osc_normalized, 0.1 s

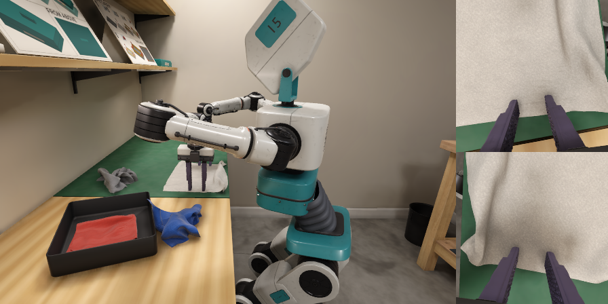R 465 -143 14, -1 4 -100, 93 37 1, 41. L 366 106 14, 2 -4 -100, -93 -36 0, 41. Base. Camera -83 875 443, 37 -88 -31, -92 -39 2

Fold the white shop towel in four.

[0.000, 0.000, 0.000, 0.000, 0.000, 0.000, 0.45, -0.003, 0.001, 0.003, 0.000, 0.000, 0.000, 0.42, 0.000, 0.000, 0.000]
